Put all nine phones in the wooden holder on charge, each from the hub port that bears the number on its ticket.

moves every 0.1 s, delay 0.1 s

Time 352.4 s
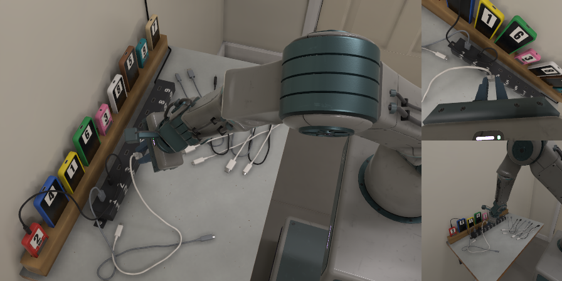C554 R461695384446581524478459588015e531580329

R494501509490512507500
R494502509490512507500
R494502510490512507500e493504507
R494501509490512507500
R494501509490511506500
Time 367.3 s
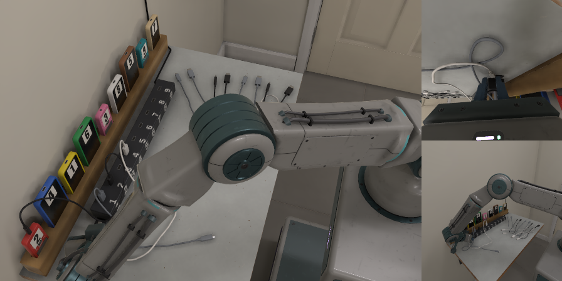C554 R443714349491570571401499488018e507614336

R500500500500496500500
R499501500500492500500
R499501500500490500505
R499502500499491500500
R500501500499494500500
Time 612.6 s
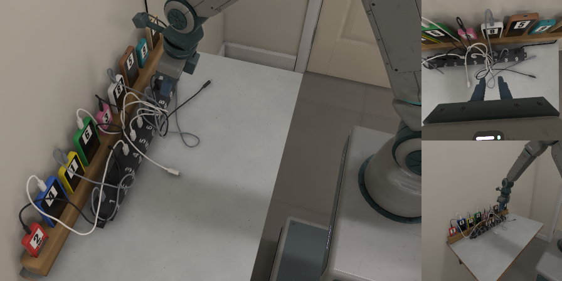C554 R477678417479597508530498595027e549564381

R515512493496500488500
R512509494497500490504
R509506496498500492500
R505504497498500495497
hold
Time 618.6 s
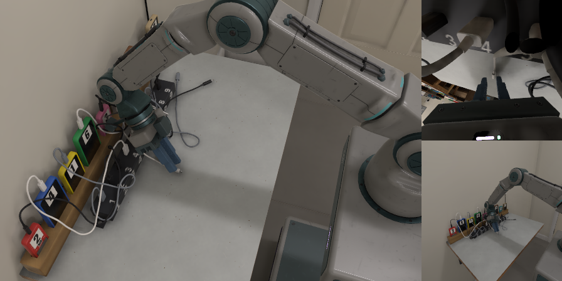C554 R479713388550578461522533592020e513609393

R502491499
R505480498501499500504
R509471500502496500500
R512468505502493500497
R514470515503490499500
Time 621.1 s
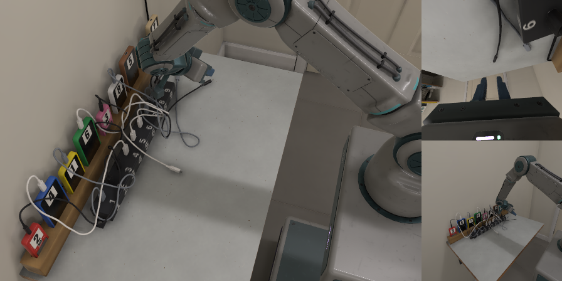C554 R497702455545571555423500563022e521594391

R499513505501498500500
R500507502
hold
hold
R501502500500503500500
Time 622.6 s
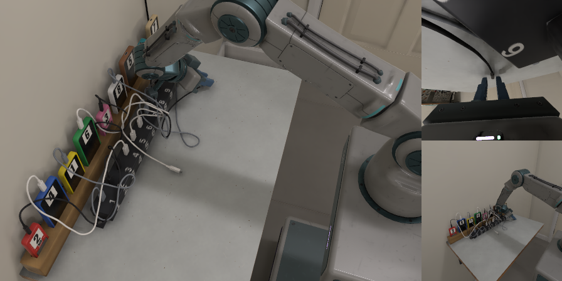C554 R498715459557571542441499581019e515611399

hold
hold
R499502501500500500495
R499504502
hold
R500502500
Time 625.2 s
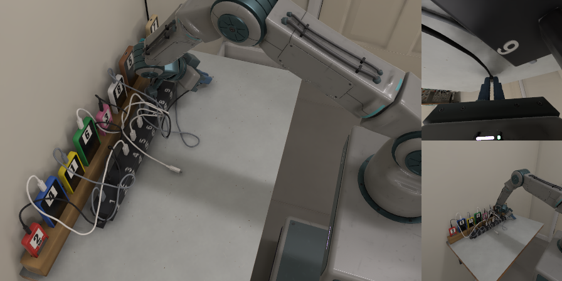C554 R497713460556571543441499580007e516610399

R498476502498505509500
R497481501498506513500
R496484500497507515500
R495486500497507515500
R495487501497507515500
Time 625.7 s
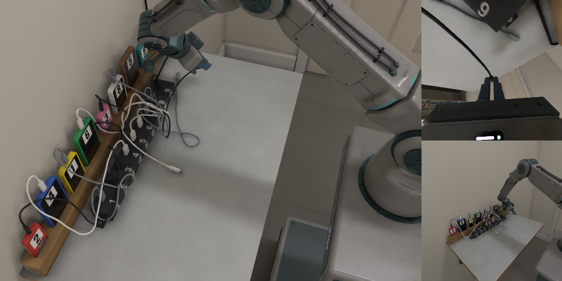C554 R496701460545582536449491586007e524596400

R494487501497507515500
R493488500497507516500
R492488500498507516500
R491489500498507515500
R490489500497507515500
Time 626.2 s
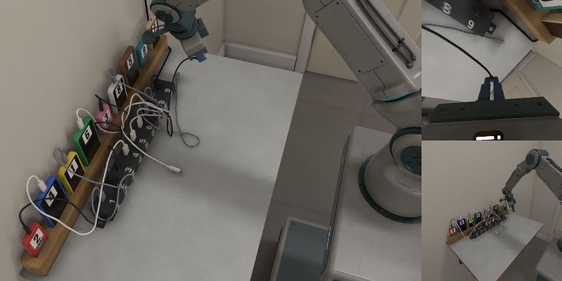C554 R493694461524593527465482592007e535586403

R490489501497507516500
R490489501497507516500
R490489501497507515500
R490489502497507515500
R490489501497507516500
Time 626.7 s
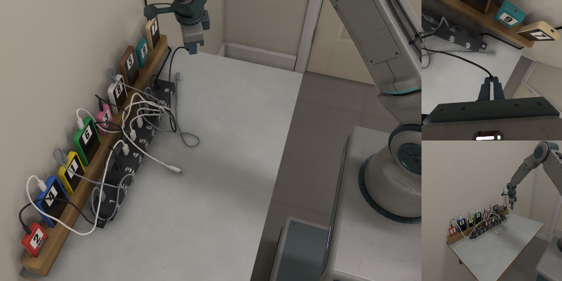C554 R487688461499598521483480596007e544579405

R489488502498507516500
R488490502498506515500
R487491502497506515500
R487492501497507516500
R486493501497507516500
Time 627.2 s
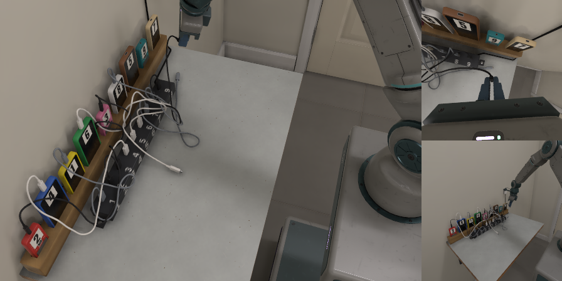C554 R481683462474595518501482598007e553575408

R485493502497507516500
R485493503497507516500
R485493503498507515500
R485493503498507515500
R484493503498507515500
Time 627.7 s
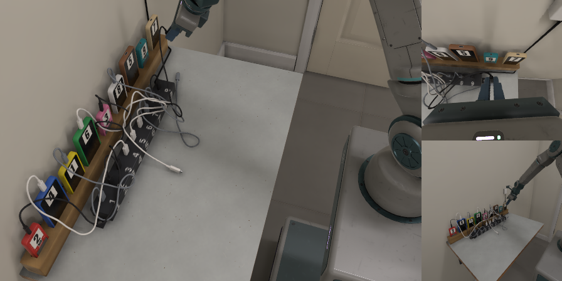C554 R474679463450584519519490598007e561576415

R483494504498506514500
R478498504498504511500
R472502506499503507500
R473508506
R477512505500500501500
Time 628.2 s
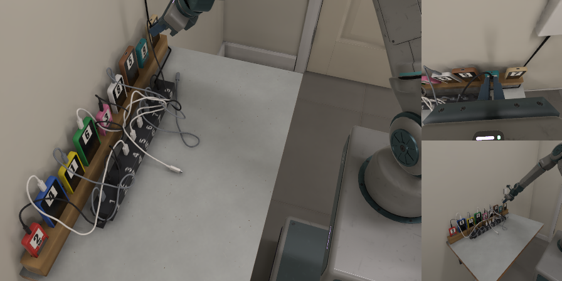C554 R462677466435572522530498595007e564582423

R484512504500500501500
R491510503
R496505501
hold
hold
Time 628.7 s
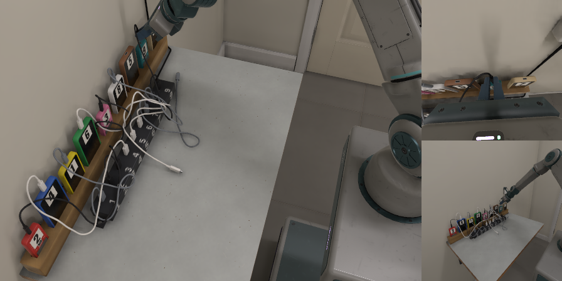C554 R455683468434572522530499595007e558588425

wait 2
R502502501
R503503501
R502502501
hold
R500500500
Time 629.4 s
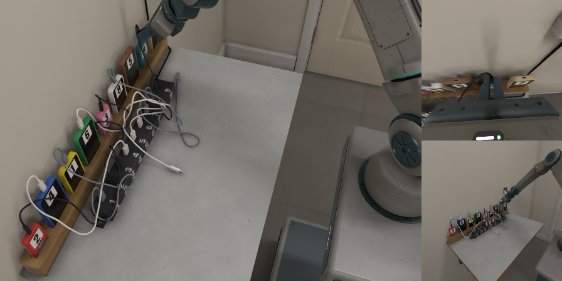C554 R455683468434572522530499595007e558589426

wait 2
R500501500
R500503499
R500503499
R500503499
R500503500
R500503500
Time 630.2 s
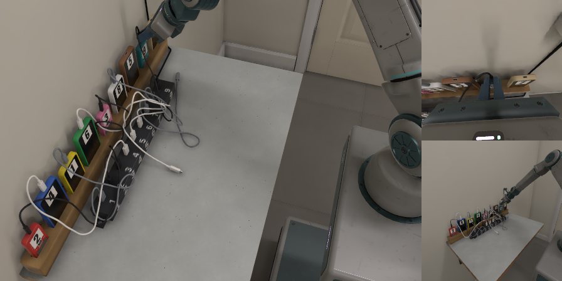C554 R455685468434571522530499595007e558589426

hold
hold
hold
hold
hold
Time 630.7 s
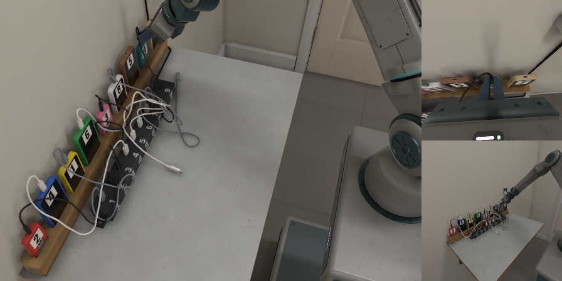C554 R455685468433571522531499595007e558590427

R501502500
R501503500
R501504500
R501505500
R501506500
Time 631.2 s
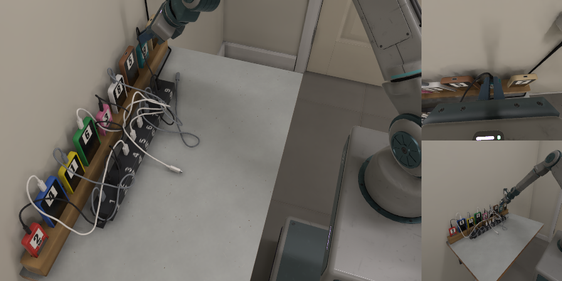C554 R455685468433571522530499595007e558590427

R501507500
R501507500
R501507500
hold
hold
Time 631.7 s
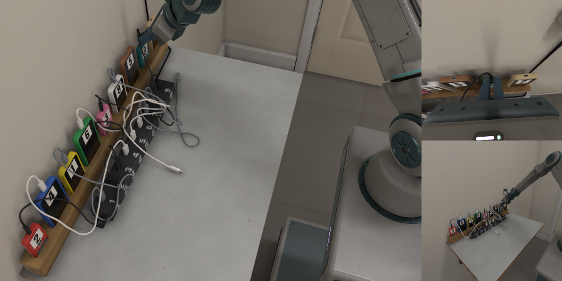C554 R455686468433571522530499595007e558591428

hold
hold
hold
R500503500
R500502500
R500501500
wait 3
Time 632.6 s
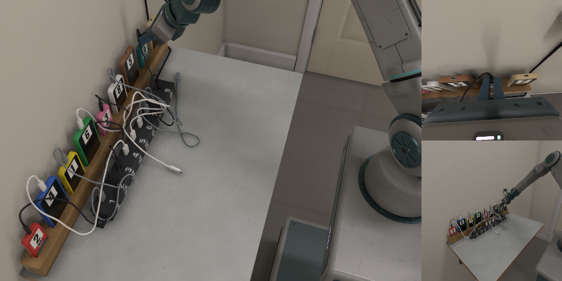C554 R455687468434571522530499595007e558591427

hold
hold
hold
R500500500
hold
R500499500
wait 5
R500500500500500500515
R500500500500500500511
hold
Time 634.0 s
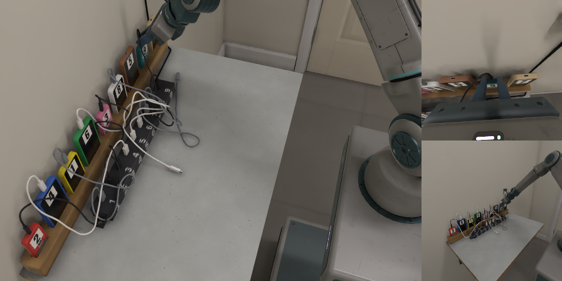C554 R455686468434572522530499595020e558590427

hold
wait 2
R508494498
R516488495500499500505
R523484494502497498500
R526485493504495496500
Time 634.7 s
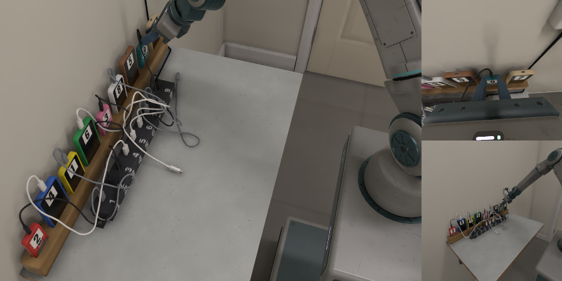C554 R460683466434572522529498596023e561588427

R526488494506492493500
R525491496508490491500
R522493497509489491500
R521495498509489491500
R517498498508489490500
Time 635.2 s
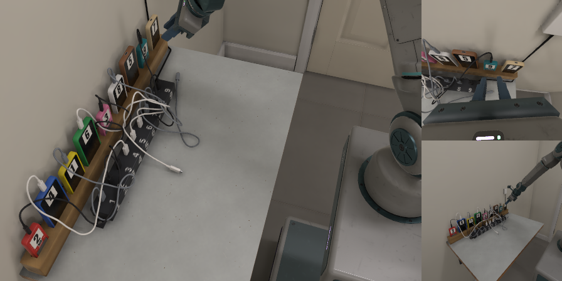C554 R473678464441577522512482598023e568578420

R512500499508489490500
R507502499509488491500
R504504500509489491500
R503505500509489491500
R502504500509489491500
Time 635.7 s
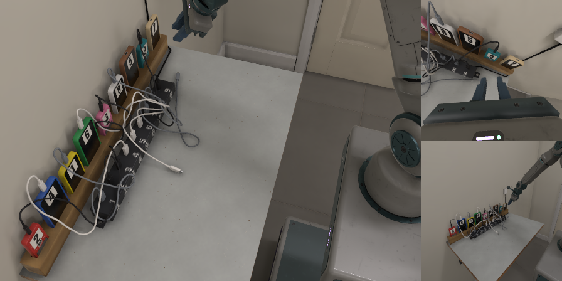C554 R478678464450583523487466593023e566574415

R503504501509489491500
R502504501509489490500
R502504500509489490500
R502503500509489491500
R503504501509489491500
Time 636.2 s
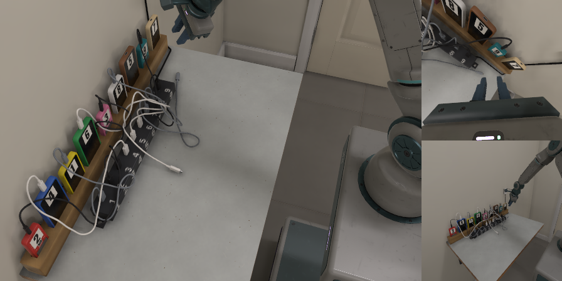C554 R479680464460587528461456581023e560573410

R502505501509489491500
R502504500509489491500
R502503500509489491500
R503503501509489491500
R503504501509489490500
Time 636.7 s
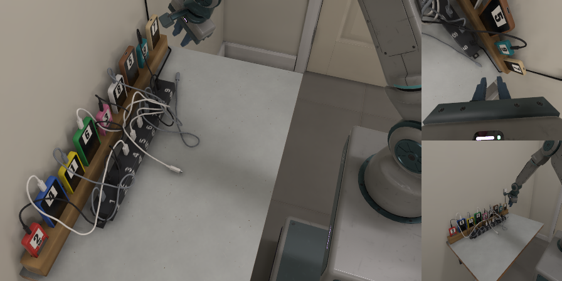C554 R480682464468588535438452562023e553573405

R502504501509489490500
R501503501509489491500
R502503501509489491500
R502503501509489491500
R502503501509489491500
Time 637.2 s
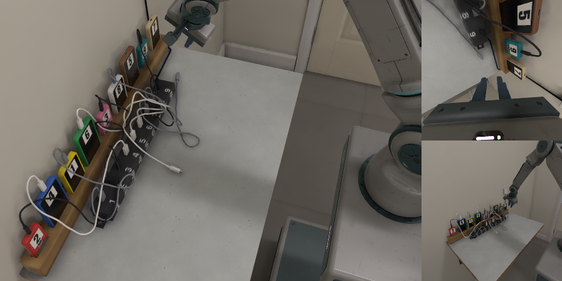C554 R482685464475586544419457539023e547574399

R502503501509489491500
R500504500509490491500
R499507500509490491500
R497510500509489491500
R496512500509489491500
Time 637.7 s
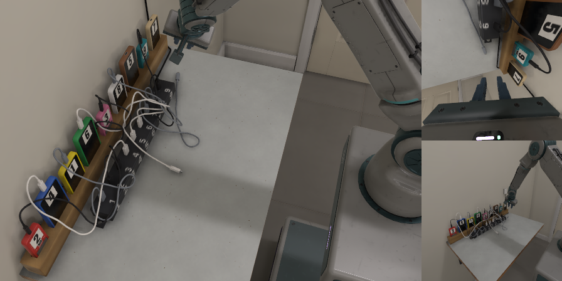C554 R482687465480582553407468514023e538576392

R494513500509489491500
R493514499509489491500
R493514499509489491500
R494514499509489491500
R494514500509489491500
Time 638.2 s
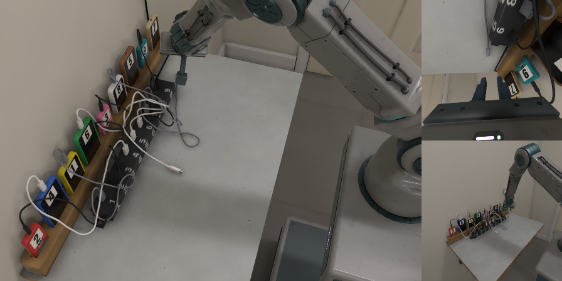C554 R478695464481576562402484490023e524585380

R494515500508490491500
R495517500506492493500
R497519501505495496500
R498517500503497498500
R499512499
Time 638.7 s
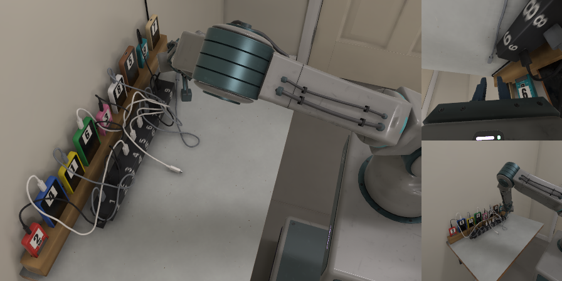C554 R476705464481571568403498474023e508605361

R501506501
hold
hold
hold
R500504501501501500500
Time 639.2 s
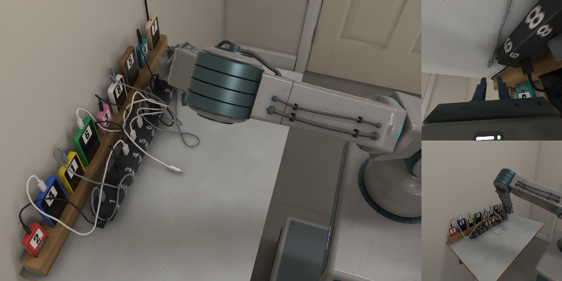C554 R476707464480571568404499473023e505611358

R500508501501502500500
R500512501500503499500
R501513502500503499500
R501512502500502500500
R500512499500501500500
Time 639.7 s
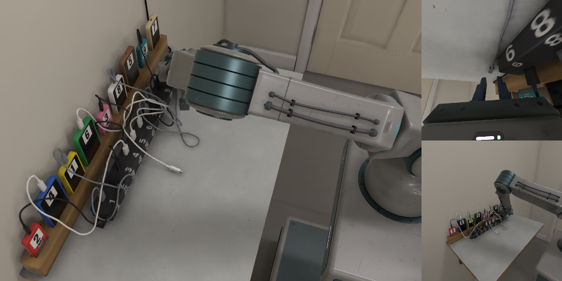C554 R476712465484570569403500478023e504613360

R500509500
R500506501
hold
hold
hold
R501502500500500500495
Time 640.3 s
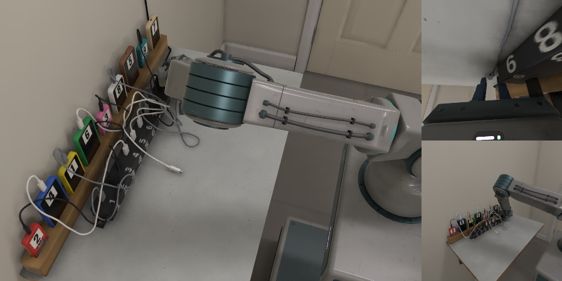C554 R476715465484570569402500478023e503618360

R501504500
R501504500
R500503500
hold
hold
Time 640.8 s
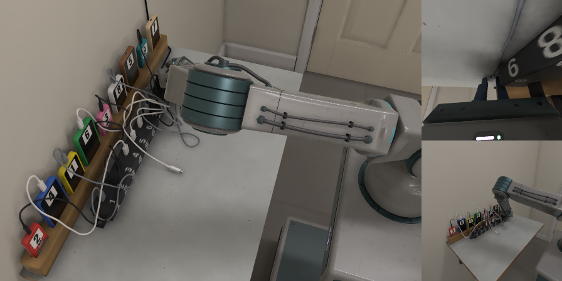C554 R476717465484570570402500478018e502620359

hold
hold
hold
R500501500
R500501500500500500482
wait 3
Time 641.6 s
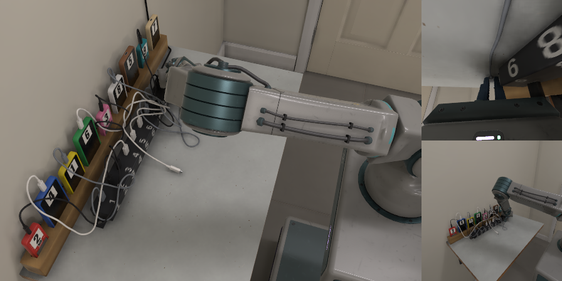C554 R476717465484570570402499478010e502620358

hold
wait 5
R501492500
R502483501
R504475503499502501500
R505473505497504503500
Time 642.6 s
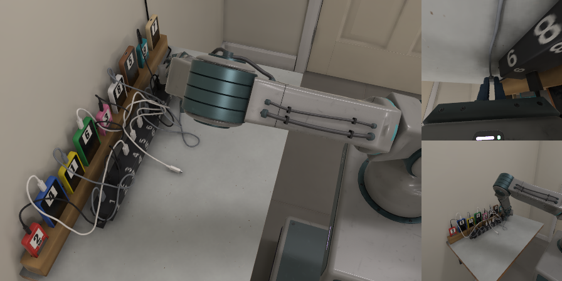C554 R477712465484570570402499479010e503616359

R505477506494506506500
R505483506493509508500
R504486505492511509500
R504486504491511509500
R504487504491511509500
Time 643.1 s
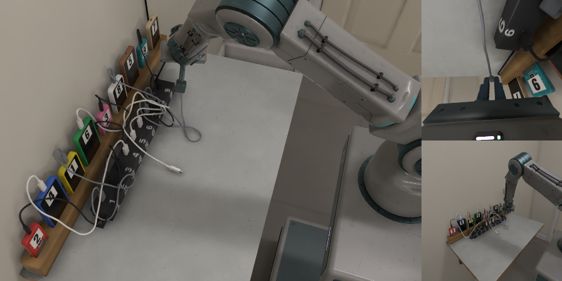C554 R479701468485576564401485495010e517593379

R504488504491511510500
R503489503491511510500
R504488504491511509500
R503489504491511509500
R501490504491511510500
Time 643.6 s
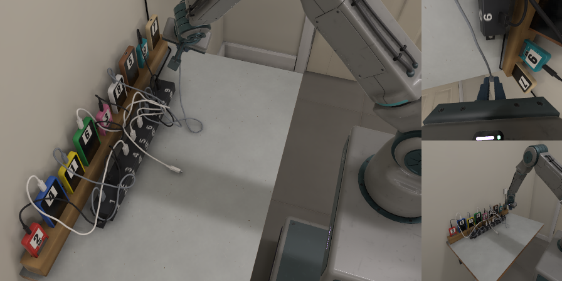C554 R481695470484583554407469519010e532583395

R501491503491511510500
R501491503491511509500
R501491503492511509500
R500492503492511510500
R499492502491511510500
